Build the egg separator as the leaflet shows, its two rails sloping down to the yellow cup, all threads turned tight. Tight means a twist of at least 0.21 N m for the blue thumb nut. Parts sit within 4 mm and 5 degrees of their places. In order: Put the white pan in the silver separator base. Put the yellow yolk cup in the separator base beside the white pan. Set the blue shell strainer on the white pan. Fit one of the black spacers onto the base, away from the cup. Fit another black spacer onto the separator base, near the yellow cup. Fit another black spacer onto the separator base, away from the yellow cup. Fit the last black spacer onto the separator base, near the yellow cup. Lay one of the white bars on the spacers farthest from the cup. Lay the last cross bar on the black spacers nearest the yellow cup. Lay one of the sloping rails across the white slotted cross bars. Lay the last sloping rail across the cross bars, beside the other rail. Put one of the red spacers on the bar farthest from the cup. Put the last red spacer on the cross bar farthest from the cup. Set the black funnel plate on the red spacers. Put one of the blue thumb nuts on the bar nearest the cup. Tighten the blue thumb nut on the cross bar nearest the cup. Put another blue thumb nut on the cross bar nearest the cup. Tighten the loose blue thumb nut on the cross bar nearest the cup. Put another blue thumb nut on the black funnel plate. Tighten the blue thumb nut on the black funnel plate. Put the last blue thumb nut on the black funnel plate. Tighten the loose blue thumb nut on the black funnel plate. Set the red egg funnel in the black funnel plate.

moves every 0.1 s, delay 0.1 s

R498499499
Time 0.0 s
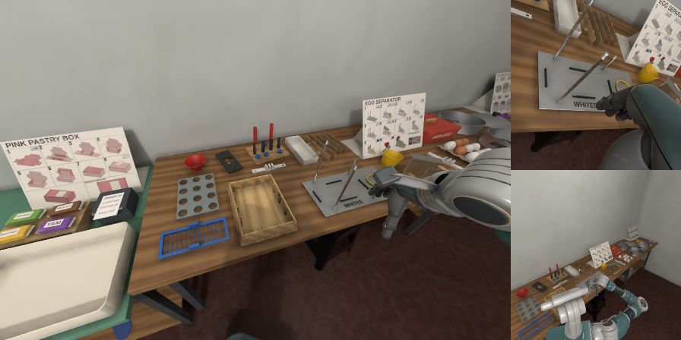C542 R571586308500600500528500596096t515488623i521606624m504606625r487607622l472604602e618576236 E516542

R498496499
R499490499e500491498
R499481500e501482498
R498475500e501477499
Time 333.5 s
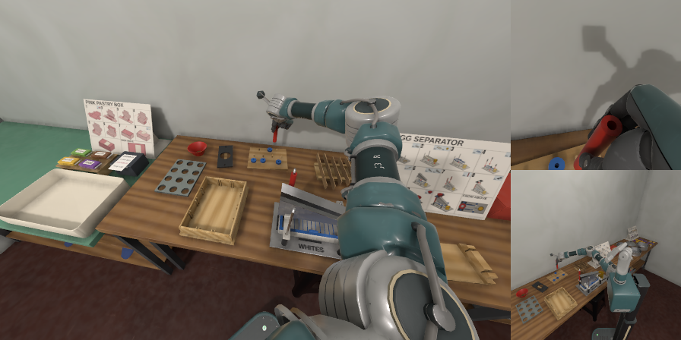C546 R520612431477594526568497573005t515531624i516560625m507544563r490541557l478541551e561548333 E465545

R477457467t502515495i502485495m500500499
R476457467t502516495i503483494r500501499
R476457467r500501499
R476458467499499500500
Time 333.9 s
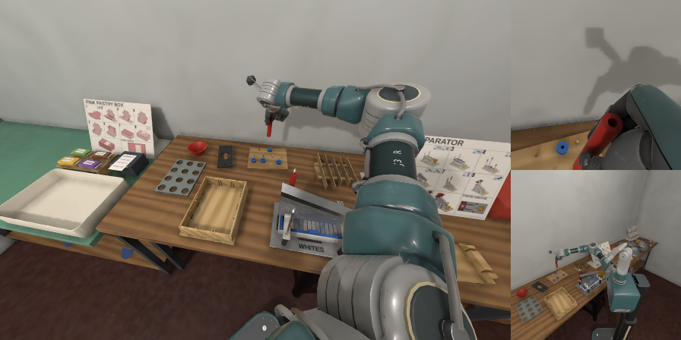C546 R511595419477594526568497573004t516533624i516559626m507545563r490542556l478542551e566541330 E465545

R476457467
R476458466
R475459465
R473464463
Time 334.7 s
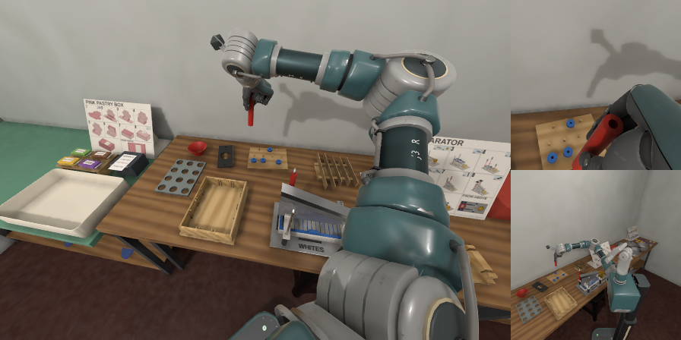C546 R491566391476594525568497574004t516532624i517559626m507545562r490543556l478542551e562528328 E465545

R465498452e479488503
R465500452
R465500452500499500500
R465500452t503516495i501484494e470481499
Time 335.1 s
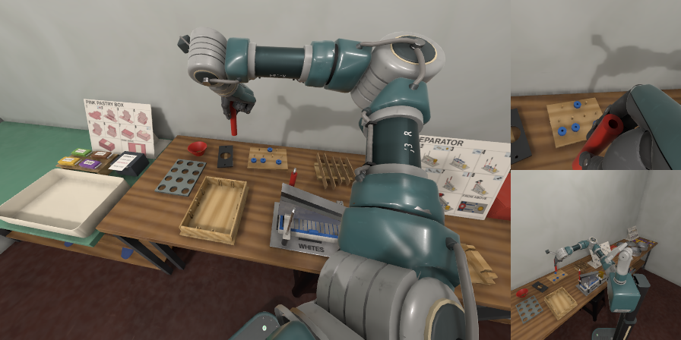C545 R478565372476594525567497574004t516532624i517559626m507545562r490543556l478542551e554523329 E465545

R465499452e466473494
R465498452e463467489
R465499452e462471488
R465500452499499500500e460471484
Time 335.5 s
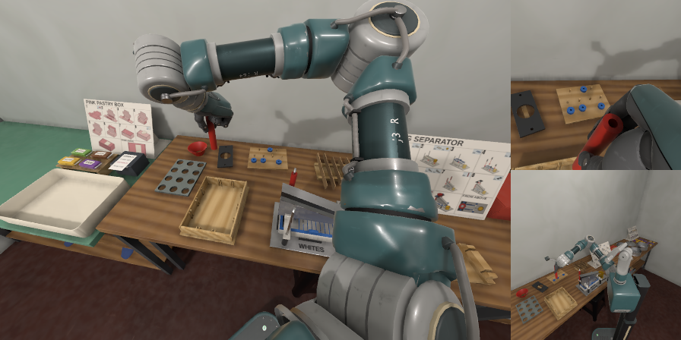C545 R464565353476594525567497574005t517532624i516559626m507545562r490543556l478542551e540513327 E465545

R466500452t502514496i502487495e459476483
R466499452500499500500t502515495i503485494e458476479
R466499452t502516495e457478476
R466499452e457483476
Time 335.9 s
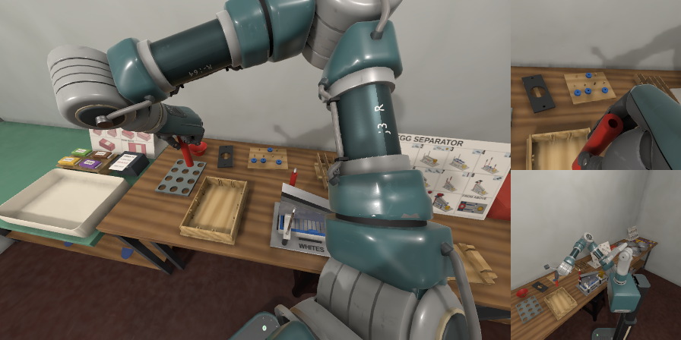C545 R451565335476594525566497575005t517532624i516559625m507545562r490543556l478542551e523502320 E465545

R466499452e457491479
R473500462499499500500t501511497i501490497e467497485
R486500480t501507498i500494498
R497500494i500493498
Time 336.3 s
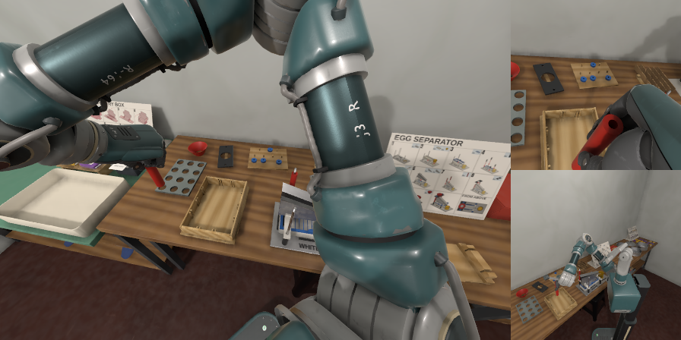C545 R438565317476594524566497575005t517532624i517559625m507545562r490543556l478542551e507497311 E465545

Ri500493498m500500501
Rt500507498r500500501
hold
hold
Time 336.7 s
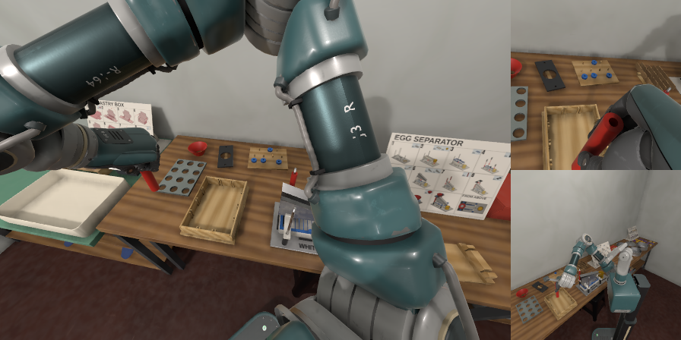C545 R437565316476594524566498575005t517532624i515560626m507545563r490543556l478542551e505497310 E465545

hold
R499500499
hold
hold
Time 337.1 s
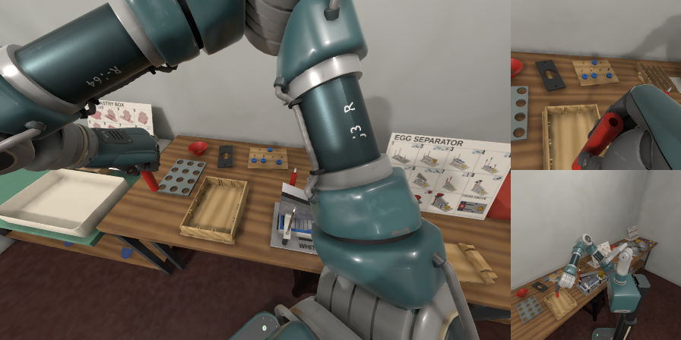C545 R437565316476594524566498575005t517532624i515560626m507545563r490543557l478542551e505497311 E465545

hold
B499500497
B497499489
B493498477
B489497465
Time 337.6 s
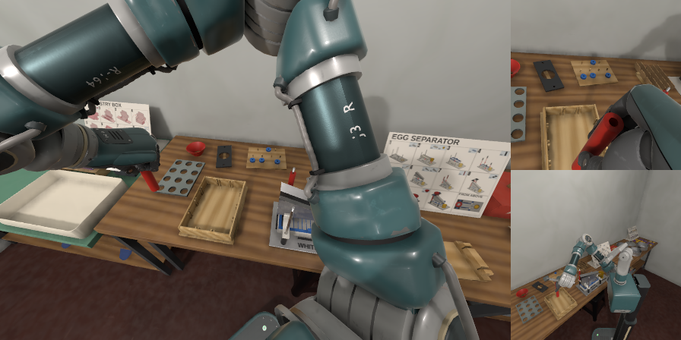C545 R437565316476594524566498575005t517532624i515560626m507545563r490543557l478542551e505497311 E465545

Rt499506498i501492497l501499501 B486496453
B483495443
B480494434
B477494428
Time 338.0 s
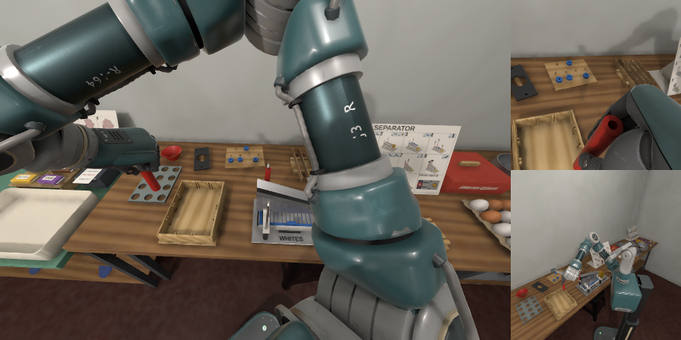C545 R437565316476594524566498575006t516531624i516559625m507545563r490543557l478541552e503497311 E465545

B476494422
B475494418
B475494416
B475494416
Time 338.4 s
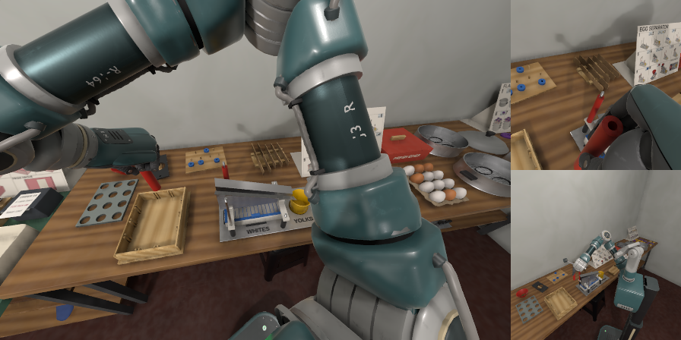C545 R437565316476594524566498575006t515531624i516559625m507545563r490543557l479541552e502497311 E465545

B475494418
B476494422
B478495429
B481495436
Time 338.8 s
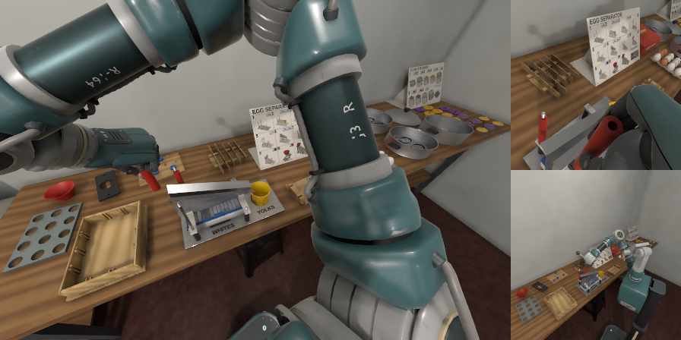C545 R437565316476594524566498576006t515531624i516559625m507545563r490543557l479541552e502497311 E465545

B483496445
B486496455
B490497467
B494498479
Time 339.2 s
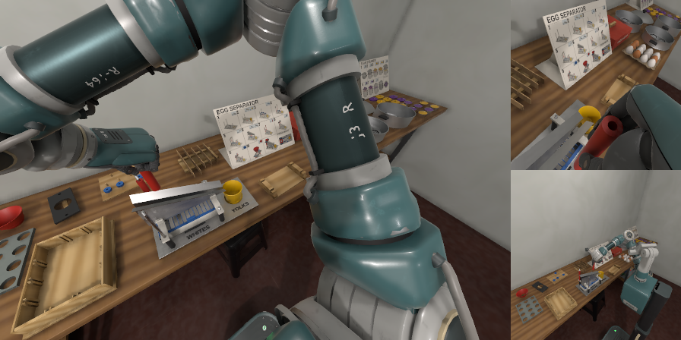C545 R437565316476594524566498576006t515531624i516559625m507545563r490543557l479541552e503497311 E465545

B498499491
hold
hold
Rt502508498i501494498
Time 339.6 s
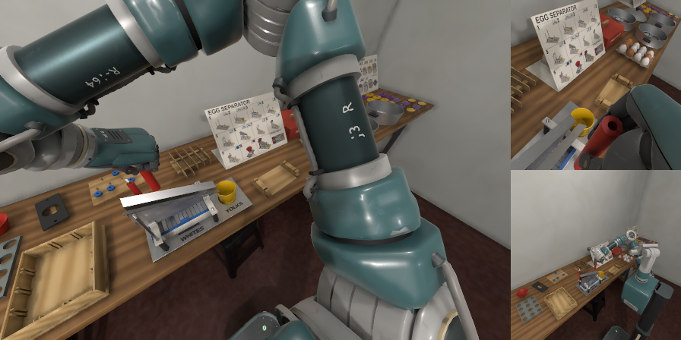C545 R437565316476594524566498576006t515531624i516559625m507545563r490543557l479541552e505497311 E465545

hold
hold
hold
hold
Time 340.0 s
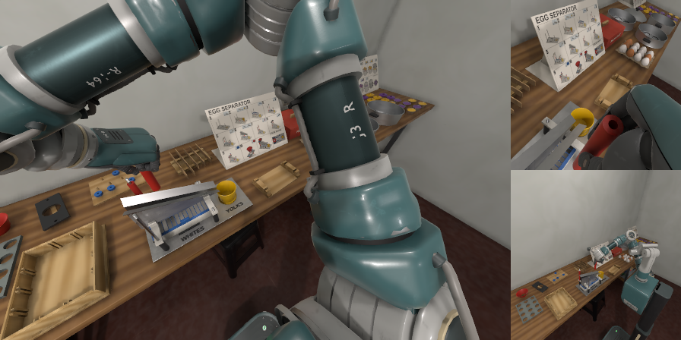C545 R437565316476594524566498576006t516531624i516560625m507545563r490543557l479541552e505497311 E465545

R481500491499500499500
R464501485498499498500
R458503482498499497500
R466505485t500509498i501491498
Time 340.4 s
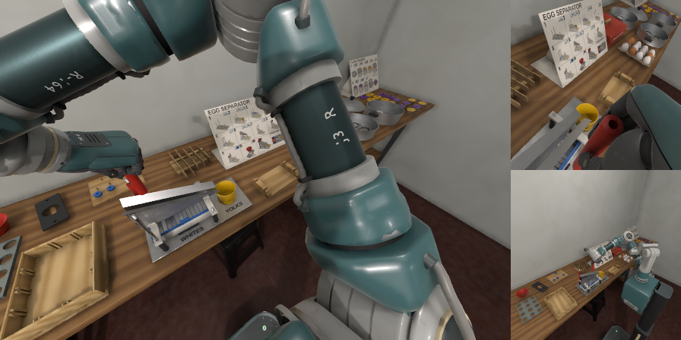C545 R428565312478595522565498576006t516532624i516560625m507545563r490543557l479541552e498498308 E465545

R481508491499500499500t500511497i502490497r500500499l500501499
R491512496t500512497i502488496
R498514499t501510497i502489496m500500499
R499513499t501506498i501493498
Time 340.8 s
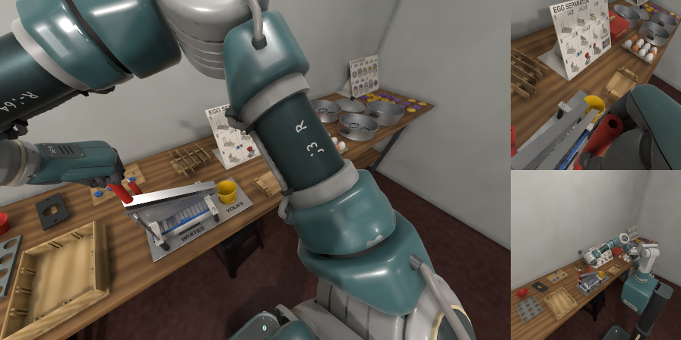C545 R421569310479596521565498576005t515532624i516559625m507545563r490543556l478542551e489501305 E465545

R500511498
R500510498t501507498m500500501l500500501
hold
R500502499
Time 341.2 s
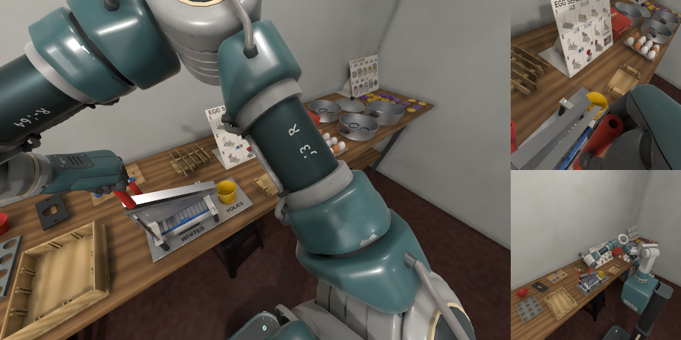C545 R421574310479596521565498576005t516532624i516559625m507545563r490543556l478542551e487503306 E465545

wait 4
R501500499
hold
hold
hold
R500502496
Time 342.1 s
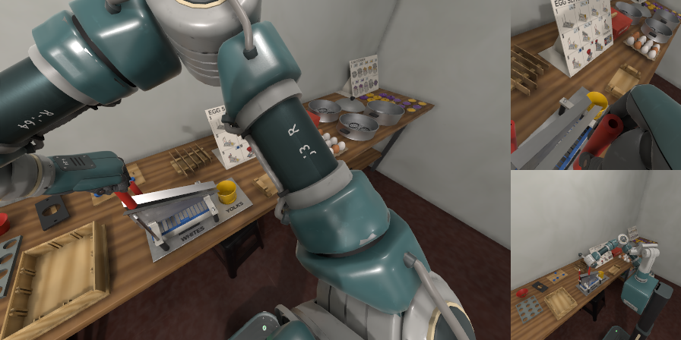C545 R421574310479596520565498576005t516532624i516559625m507545563r490543556l478542551e487504306 E465545

R500504493501499499500
R500506492
R500505492e495506501
R501506493501500500500e495509504
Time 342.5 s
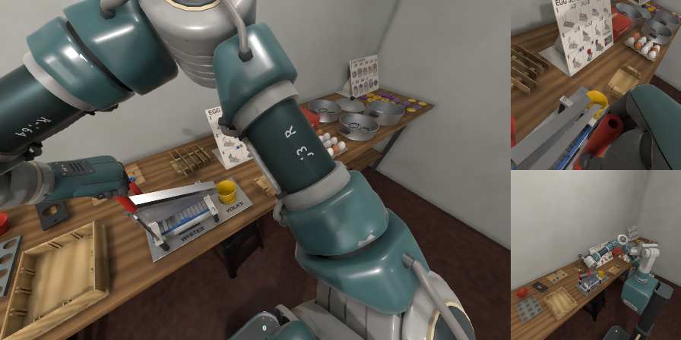C545 R421576308480596521564497577005t516532624i516559625m507545563r490543556l478542551e486504306 E465545

R501505493e494510505
R501504495
R500501497
hold
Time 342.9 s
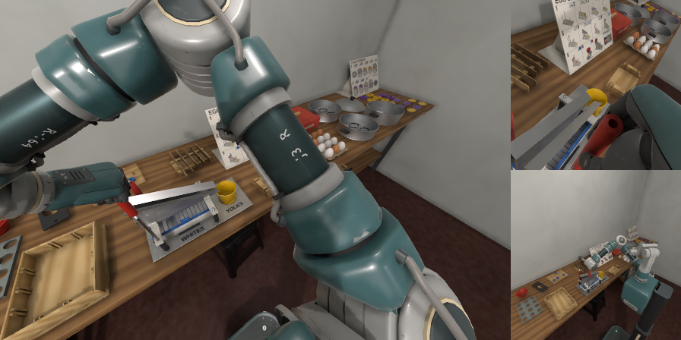C545 R421578306480595522564496577005t516532624i516559625m507545563r490543556l478542551e485507307 E465545

hold
R500500499
R500501499e498506504
R500503499501500501500e498508506
R500503499
R500503499
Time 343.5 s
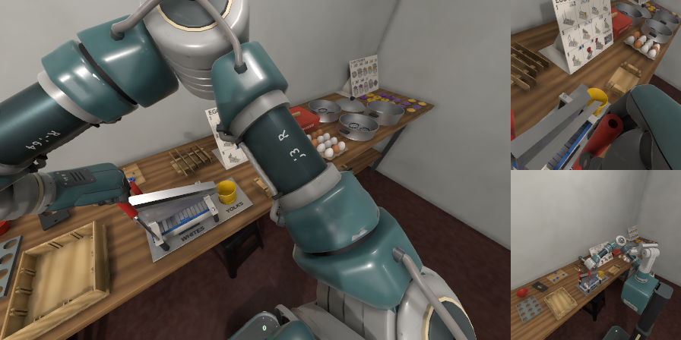C545 R421579306479595522564496577005t516532624i516559625m507545563r490543556l478542551e484509309 E465545

R500502498
R500503498
R500504499
R501505499
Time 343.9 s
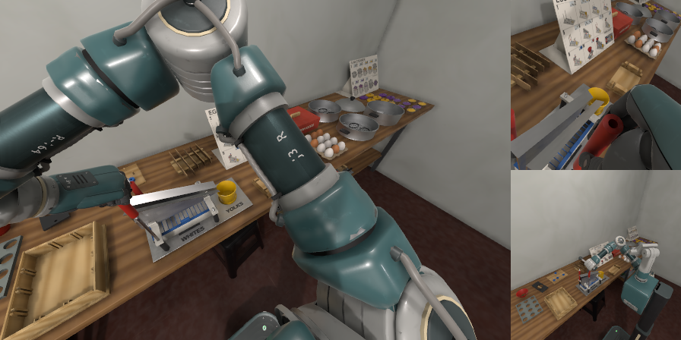C545 R421580306479595523564496577005t516532624i516559625m507545563r490543556l478542551e484509309 E465545

R501505498e498508505
R500505498e498510506
R500505499
R500504499
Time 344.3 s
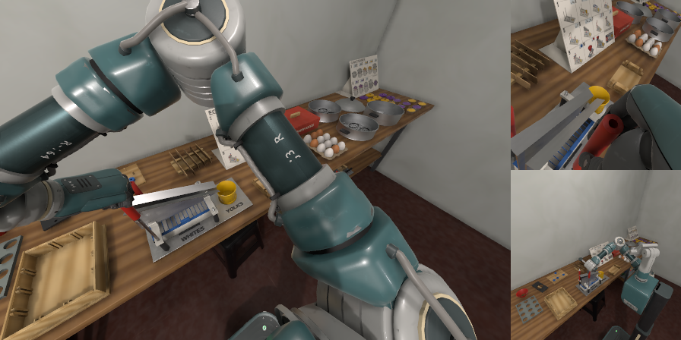C545 R421582306479595522564496577005t516532624i516559625m507545563r490543556l478542551e483512310 E465545

R500504498
R500504498
R500499499t502508498i501491497
Rt502509498i501490497
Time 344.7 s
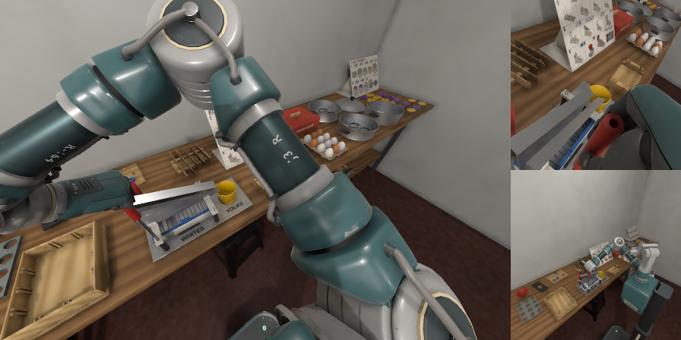C545 R421583306479595523564496576005t516532624i516559625m507545563r490543556l478542551e483513311 E465545

Rt501509498
Ri501491497m499500499l501500499
hold
hold
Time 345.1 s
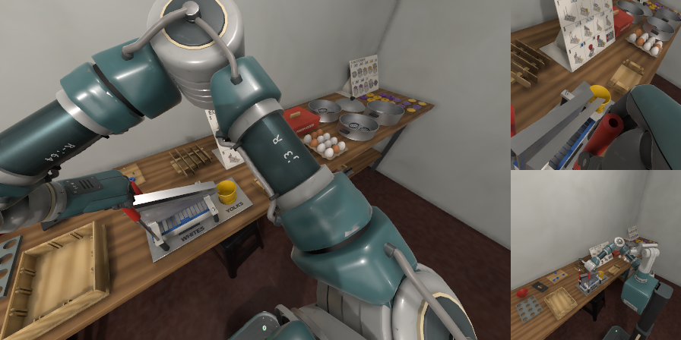C545 R421583306479595522564496577005t517532624i516559625m507545563r490543556l478542551e483513311 E465545

Rt500507498i501494498
R500500498
R501500497500501499500m500500501l500500501
hold
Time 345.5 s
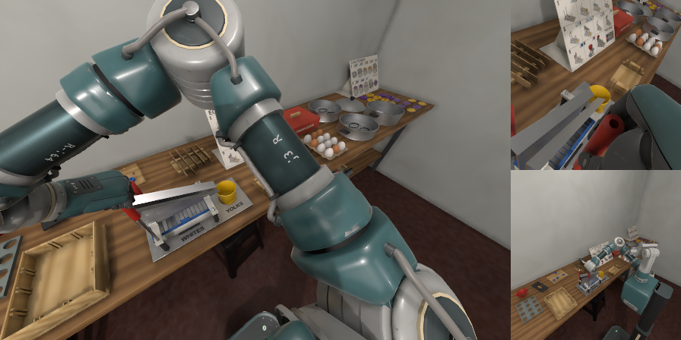C545 R421583306479595522564496577005t517532624i516559625m506545563r490543556l478542551e483513311 E465545

R501500499
Rt500508498i501491497
R500501500t500510497i501489496
Rt500511497i502489496
